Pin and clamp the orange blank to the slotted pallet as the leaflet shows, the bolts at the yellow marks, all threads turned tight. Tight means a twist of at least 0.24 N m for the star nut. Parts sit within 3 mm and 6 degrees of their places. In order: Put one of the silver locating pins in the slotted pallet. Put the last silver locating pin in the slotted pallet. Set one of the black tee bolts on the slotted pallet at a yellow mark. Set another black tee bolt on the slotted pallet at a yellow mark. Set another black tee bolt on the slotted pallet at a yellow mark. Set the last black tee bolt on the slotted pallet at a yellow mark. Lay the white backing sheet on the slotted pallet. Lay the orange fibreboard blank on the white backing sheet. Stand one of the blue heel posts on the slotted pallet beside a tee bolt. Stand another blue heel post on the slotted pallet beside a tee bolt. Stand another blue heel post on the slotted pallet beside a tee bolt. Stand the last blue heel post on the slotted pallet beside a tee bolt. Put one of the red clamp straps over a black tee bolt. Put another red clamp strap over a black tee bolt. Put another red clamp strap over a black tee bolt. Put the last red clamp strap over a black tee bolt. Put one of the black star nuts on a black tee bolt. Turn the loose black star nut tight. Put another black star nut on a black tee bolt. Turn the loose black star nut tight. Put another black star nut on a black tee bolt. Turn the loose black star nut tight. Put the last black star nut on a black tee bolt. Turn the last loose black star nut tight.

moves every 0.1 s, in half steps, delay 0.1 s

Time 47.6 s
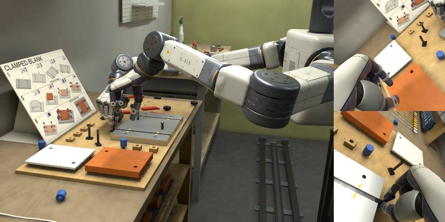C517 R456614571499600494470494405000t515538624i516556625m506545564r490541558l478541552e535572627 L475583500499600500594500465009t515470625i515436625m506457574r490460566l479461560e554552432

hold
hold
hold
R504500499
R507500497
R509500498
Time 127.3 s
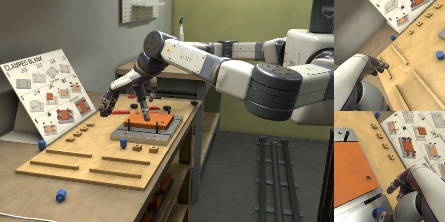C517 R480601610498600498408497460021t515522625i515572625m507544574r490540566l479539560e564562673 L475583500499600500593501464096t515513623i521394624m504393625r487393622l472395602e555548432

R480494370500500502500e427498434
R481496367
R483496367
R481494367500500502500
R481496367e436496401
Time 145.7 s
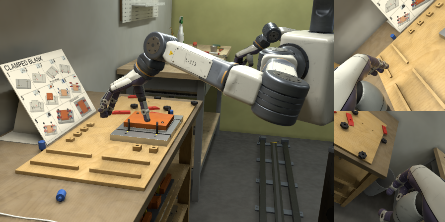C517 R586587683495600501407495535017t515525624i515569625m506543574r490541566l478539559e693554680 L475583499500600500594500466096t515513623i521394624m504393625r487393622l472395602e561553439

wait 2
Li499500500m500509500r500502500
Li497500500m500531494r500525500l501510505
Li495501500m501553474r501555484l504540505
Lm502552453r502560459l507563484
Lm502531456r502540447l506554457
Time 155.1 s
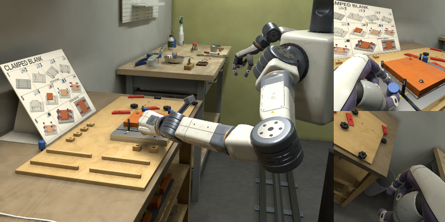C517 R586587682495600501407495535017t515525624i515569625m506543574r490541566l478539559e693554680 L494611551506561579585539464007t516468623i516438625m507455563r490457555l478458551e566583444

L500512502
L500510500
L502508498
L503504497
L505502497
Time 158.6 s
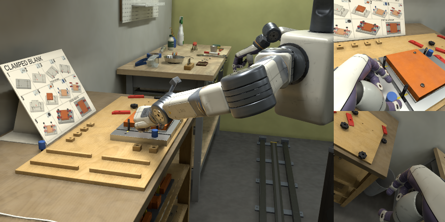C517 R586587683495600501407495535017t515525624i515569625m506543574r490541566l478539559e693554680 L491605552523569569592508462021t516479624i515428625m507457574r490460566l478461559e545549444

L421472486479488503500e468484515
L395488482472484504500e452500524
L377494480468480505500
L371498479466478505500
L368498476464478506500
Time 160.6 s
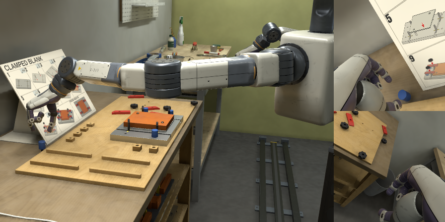C517 R586587683495600501407495535017t515525624i515569625m506543574r490541566l478539559e693554680 L403608536495600500600505505022t516479624i515428625m507457574r490460566l478461559e500555492

hold
L500512500
L500528500
L498544498
L498552498
L498548500
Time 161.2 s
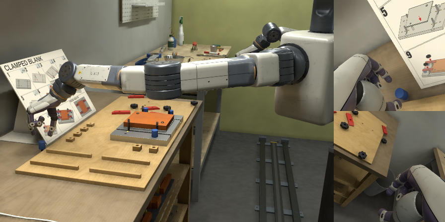C517 R586587683495600501407495535017t515525624i515569625m506543574r490541566l478539559e693554680 L403614535495600500600505505022t516479624i515428625m507457574r490460566l478461559e500558492

L498536502
L498518500
hold
hold
L500500500t500495500i500504500
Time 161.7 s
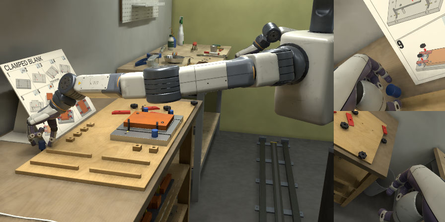C517 R586587683495600501407495535017t515525624i515569625m506543574r490541566l478539559e693554680 L403620535495600500600505505022t516479624i515428625m507457574r490460566l478461559e500559493

hold
Lt500495500
Lt499496500i499504500
Lt499496500
Li500504500
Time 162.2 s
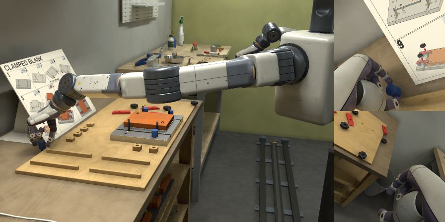C517 R586587683495600501407495535017t515525624i515569625m506543574r490541566l478539559e693554680 L403620535495600500600505505012t515472624i515433625m507457574r490460566l478461559e500559493

Lt500497499
Lt501491498i502509498m500500498r500500498l501499498
Lt500497499i500503499m499500500r499500500l501500500
Lt501490497i501510497m500500498r500500498l500500498
Lt501483495i502516495m500500497r500500497l500500497
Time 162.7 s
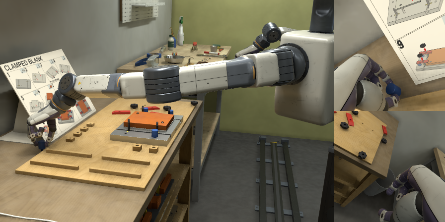C517 R586587683495600501407495535017t515525624i515569625m506543574r490541566l478539559e693554680 L403620535495600500600505505007t515469624i515436625m506457573r490460565l479461559e500559493

Lt502482494i503517494l501500497
Lm500500497r500500497l501499497
Lt502482494i503517494m500500497r500500497l501499498
Lm500500497l500500498
Lm500500497r500500497l500500498
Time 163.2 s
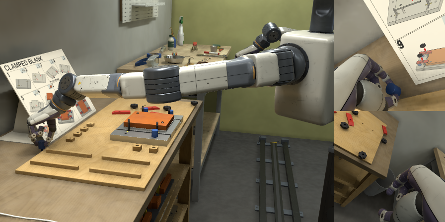C517 R586587683495600501407495535017t515525624i515569625m506543574r490541566l478539559e693554680 L403620535495600500600505505006t515468624i516437625m507457568r490460560l479460554e500559493

hold
Lm500500497r500499498l500499498
L500492500
L500478500
L500452500m500499498r499499499l500499499
L500424500
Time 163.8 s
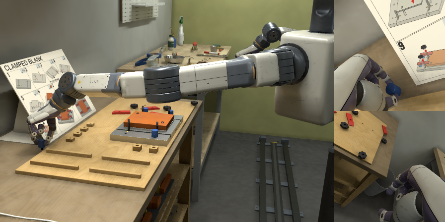C517 R586587683495600501407495535017t515525624i515569625m506543574r490541566l478539559e693554680 L403617535495600500600505505006t515468624i516437625m507456564r490459557l479459552e500558493

L508410502500500502500
L517412506r500499499
L540434513499500504500
L570462526500500508500
L600486537499500512500
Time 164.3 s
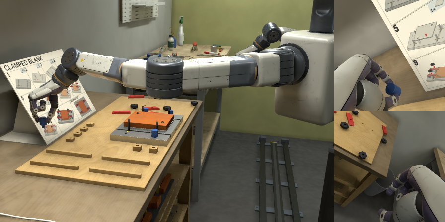C517 R586587683495600501407495535017t515525624i515569625m506543574r490541566l478539559e693554680 L408598537492600499600508505006t515468624i516437625m507455563r490458556l478458551e503554485

L619498543498500516500
L631504548498500516500
L634506549500500516500
L636506549500500516500
L636506549498500516500
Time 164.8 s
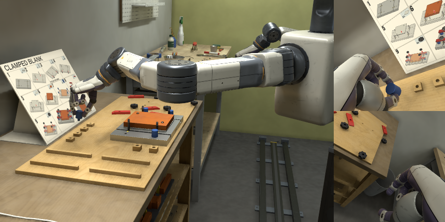C517 R586587683495600500407495535017t515525624i515569625m506543574r490541566l478539559e693554680 L438597548477597499597523505006t515468624i516437625m507455563r490458556l478458551e510553473

Re500500502 L629508548499500514500e494498507
L615510543499500512500
L592522535500502510500
L560548524499500506500
L532558513
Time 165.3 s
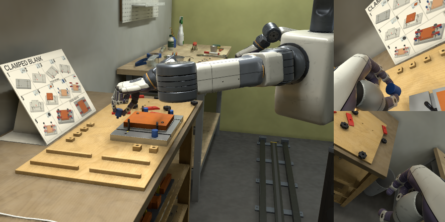C517 R586587683495600501407495535017t515525624i515569625m506543574r490541566l478539559e693554680 L466600558465594499593535505006t515468624i516437625m507455563r490458556l478458551e507555477

L513552505498500500500
L504532501
hold
L500504500
hold
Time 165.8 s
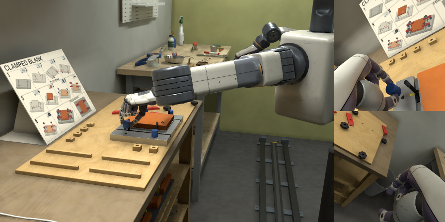C517 R586587683495600501407495535017t515525624i515569625m506543574r490541566l478539559e693554680 L469609559464593498593536505006t515468624i516437625m507455563r490458556l478458551e506557479

hold
L500504498504500501500
L502510498506502501500
L502514498
L502514498
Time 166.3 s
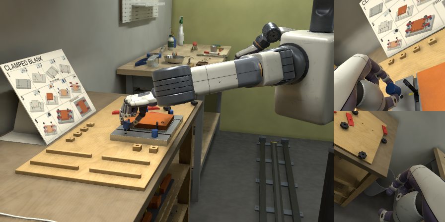C517 R586587682495600501407495535017t515525624i515569625m506543574r490541566l478539559e693554680 L469611559464593501593536505006t515468624i516437625m507455563r490458556l478458551e507557478

L500512500
L500510500
L502506500
L504504501t503482494m500499500r500499500
L504504501
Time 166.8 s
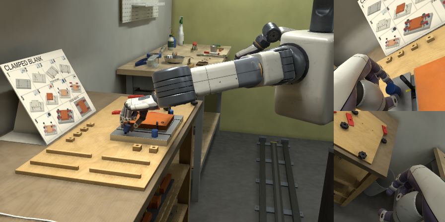C517 R586587683495600501407495535017t515525624i515569625m506543574r490541566l478539559e693554680 L470612559464593501593536505006t515468624i516437625m507455563r490458556l478458551e507558478

hold
L498502500501500488500
L494500499501500478500
L490500500503500470500
L488502499503500470500
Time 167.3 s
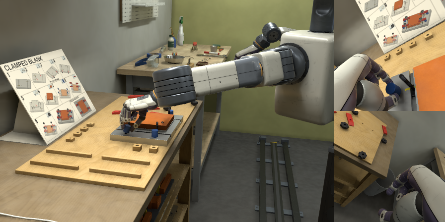C517 R586587683495600501407495535017t515525624i515569625m506543574r490541566l478539559e693554680 L469613559473596501596527505007t516467624i516437625m507455563r490457556l478458551e507557477

L488502499503500470500
L490502500502500472500
L492500500502500482500
hold
L500500500
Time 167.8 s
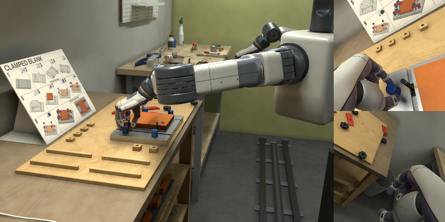C517 R586587683495600501407495535017t515525624i515569625m506543574r490541566l478539559e693554680 L468614559494600503600505505007t516467624i516437625m507455563r490457556l478458551e508555476

hold
hold
L500502500
L500504500t502487496i502513496
L500504500t500495499i500504499
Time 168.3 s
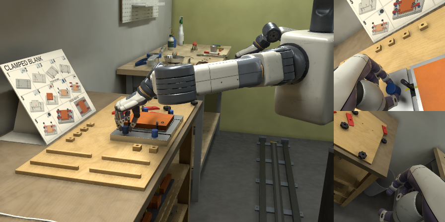C517 R586587683495600501407495535017t515525624i515569625m506543574r490541566l478539559e693554680 L468614559494600503600506506007t516468624i516437625m507455563r490457556l478458551e508555476

Lt500501500i500499500
Lt500503500i500497500
Lt500503500i500497500
hold
Lt500503500m500500501r500500501l500500501
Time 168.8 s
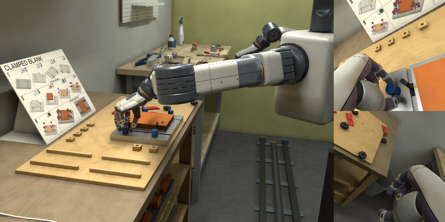C517 R586587683495600501407495535017t515525624i515569625m506543574r490541566l478539559e693554680 L468614559494600503600506505012t515471624i516433625m507455563r490457556l478458551e508555476

Lt500503500m500501505r500502503l500500503
Lt500503500i500499500m500502507r500501503l500501503
Lt500502500m500502507r500502506l501502506
Lm499501506l500501503
Lm499500505r500500504l500500503
Lt500501500m500500502r500500502l500500502
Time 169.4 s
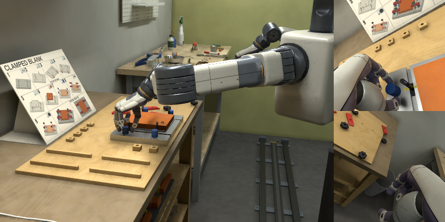C517 R586587683495600501407495535017t515525624i515569625m506543574r490541566l478539559e693554680 L468614559494600503600506506015t515474624i516432625m506457572r490459563l478460557e508555476

Lm500499502r500500502
L500494500
L500484500r500500502l501500501
L500468500r500501501
L500450500l500501501
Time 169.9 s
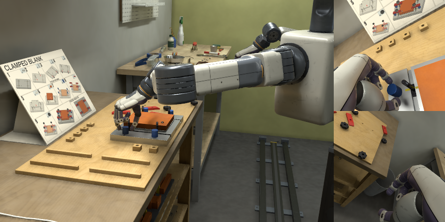C517 R586587683495600501407495535017t515525624i515569625m506543574r490541566l478539559e693554680 L468611559494600503600506506016t515475624i516432625m506456574r490459566l479460559e508555476

L500444500l500501501
L500456500
L500474500
hold
hold
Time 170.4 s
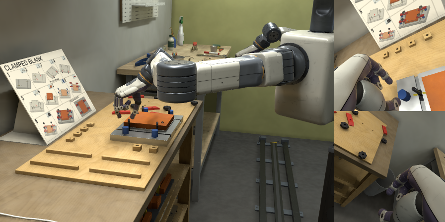C517 R586587683495600501407495535017t515525624i515569625m506543574r490541566l478539559e693554680 L468602559494600503600506506016t515475624i516432625m506456574r490460566l479461560e508553476

hold
Lt500501501i499498501m500500501
Lt500509502i500489502m499499510
Lt500522502i503478502m498487534
Lt500531500i507470500m498457548
Lt500529497i506477498m499442539
Li506484497m502455518
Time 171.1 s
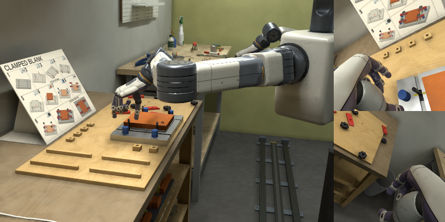C517 R586587683495600501407495535017t515525624i515569625m506543574r490541566l478539559e693554680 L468602559494600503600506506078t515504625i521401626m504421623r490460566l479461560e508554476

Lm502474502
Li502494498m502489499
hold
hold
hold
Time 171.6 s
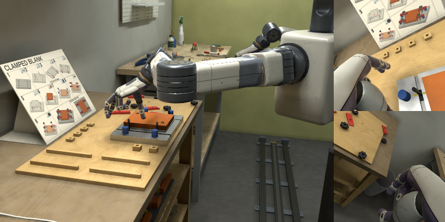C517 R586587683495600501407495535017t515525624i515569625m506543574r490541566l478539559e693554680 L468602559494600503600506506096t515512623i524397625m506394625r490460566l479461560e508554476

L497500512498506500500t500488501i500506500m500508500
L496500526498514500500t500483501i500511500m500513500
L491500549500528500500t500485501m500513500e485496521
L486498569500540500500t500488500i500510499m500513500
L481498594498554500500t500486500i500512500m500512500
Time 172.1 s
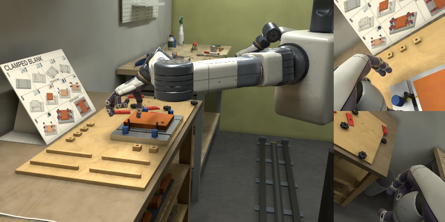C517 R586587682495600501407495535017t515525624i515569625m506543574r490541566l478539559e693554680 L466602568495600503599505488072t515495624i524409625m506408625r490460566l479461560e506553480

L478500614498564500500t500486500i500513500m500512500
L475500628498570500500t500488500i500513500m500512500
L475498630498574500500t500492500i500511500m500512500e467500581
L474498632498576500500t500498500i500502500m500502500l500500499
L474496632500574500500t501484496i499508499m500507498r500499498l500499498
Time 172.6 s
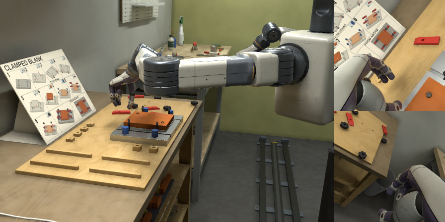C517 R586587683495600501407495535017t515525624i515569625m506543574r490541566l478539559e693554680 L461602598498600502574503433038t515479624i524427625m506425625r490460566l479461560e497554499

L474498634500574500500t500498500i500502500m500502500r500499500l501500500
L475498630500572500500t501484496i499510498m500511498r500499498l501500499
L478500616500566500500t499506502i501499501m500501502r500500501l500500501
L482502598500556500500m500500501
L488512569500540500500i501496501l500500501
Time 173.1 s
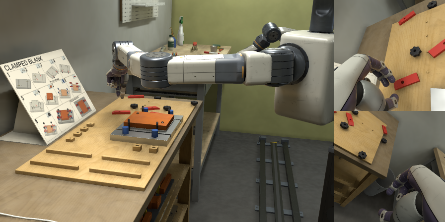C517 R586587683495600501407495535017t515525624i515569625m506543574r490541566l478539559e693554680 L455601629500600501524501403028t515473624i524430625m506430625r490459565l479461559e495557531

L492522543502524500500
L496528520502512500500
L497530505
L500520500
hold
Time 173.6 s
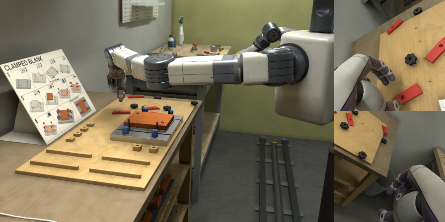C517 R586587682495600501407495535017t515525624i515569625m506543574r490541566l478539559e693554680 L454607635500600502513502401033t514477625i524429625m506429625r490460566l479461560e497561540

hold
L500508500
L500518500500498500500
L500532500
L500542500500498500500e502512498
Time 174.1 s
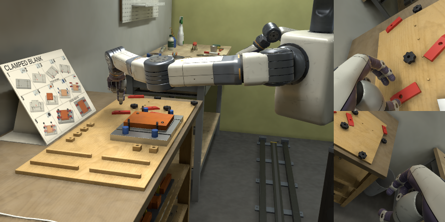C517 R586587683495600501407495535017t515525624i515569625m506543574r490541566l478539559e693554680 L454612635500600502514502401033t514477625i524429625m506429625r490460566l479461560e497563540

L500544500
L500544500
L500536500
L500524500t501498500m500501500
L500514500t501493499i500502500m500503499l500500499
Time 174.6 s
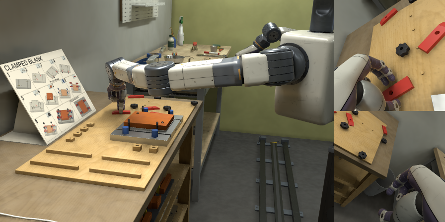C517 R586587683495600501407495535017t515525624i515569625m506543574r490541566l478539559e693554680 L454620635500600502514502401033t515477625i524429625m506429625r490460566l479461560e498566541

Lt500498500i499500500m500501500l501500500
Lt500493499i500502500m500502500l500500499
Lt500495500i500505500m500504500l500500501
Li500505500m500505500
L500504502t500495500i500505500m500505500
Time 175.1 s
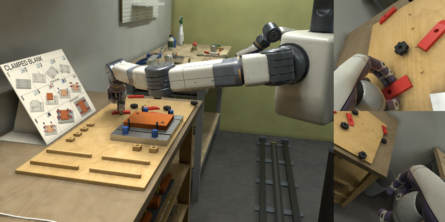C517 R586587682495600501407495535017t515525624i515569625m506543574r490541566l478539559e693554680 L454621635500600502514502401025t515474625i524434625m506434625r490460566l479461560e498566541

Lt500493499i500505500m500505500
Li500505500m500505500
Lt500492499i500505500m500501500
Lt501491498i500502499m500502499l500500499
Lt502481495i499506498m499506497r500500498l500500497
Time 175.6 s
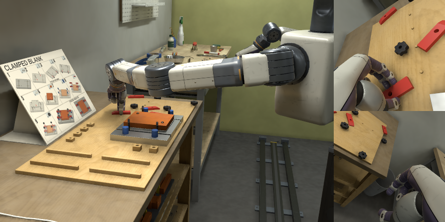C517 R586587682495600501407495535017t515525624i515569625m506543574r490541566l478539559e693554680 L454621635500600502514502401021t515474625i524438626m506437626r490460566l479461560e498566541

Lt503472490i498510496m499511495r500500497l501500497
Lt503472490i498512496m499512495
Lt503472490i498513496m500512495r500500497l501499497
Lr500500497
hold
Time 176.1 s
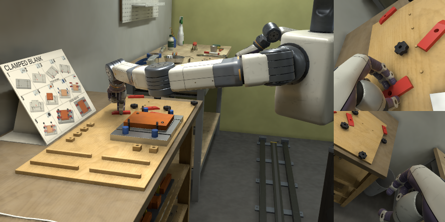C517 R586587682495600501407495535017t515525624i515569625m506543574r490541566l478539559e693554680 L454621635500600502514502401018t515471625i524438625m507438625r490460561l479460555e498566541

Lm499512495r500500497l500500498
hold
hold
L500490502r499499498l500499498
L500472502
L500440502
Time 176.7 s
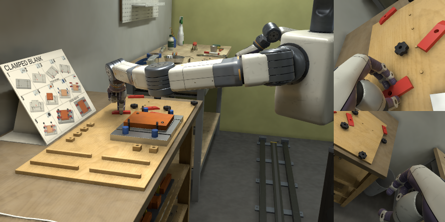C517 R586587683495600501407495535017t515525624i515569625m506543574r490541566l478539559e693554680 L454619635500600502514502401018t515471625i524438626m506438625r490459558l479459552e498565541

L502416498500496500500t502473490i498513495r500499498l500499499
L511412488500484500500e486450470
L523428479498468500500
L537452465498450500500
L546472459500438500500
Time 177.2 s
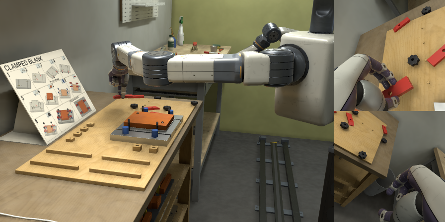C517 R586587683495600500407495535017t515525624i515569625m506543574r490541566l478539559e693555680 L459600630499600501539501408018t514471625i524438625m506438625r490458556l478458551e495555531

Re498500500 L556484453500426500500e498494438
Re500500498 L561482450500418498500e499518459
L563480447502412498500
L559480448500414500500
L556484451500422500500
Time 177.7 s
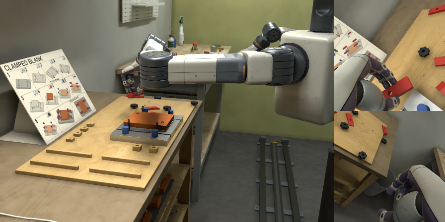C517 R586587682495600501407495535017t515525624i515569625m506543574r490541566l478539559e693554680 L473596618498600502586502450018t514471625i524438625m506438625r490458556l478458551e494555521

L543496463498440500500
L530508476498460500500
L515524489497480497500
L505528497498492498500
L500520500498498498500
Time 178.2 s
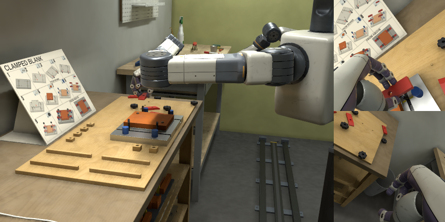C517 R586587683495600501407495535017t515525624i515569625m506543574r490541566l478539559e693555680 L479598612498600501598502480018t514471625i524438625m506438625r490458556l478458551e495556523

hold
hold
L502502500
L500512500498500502500
L498522502498498502500
L498526502498498502500
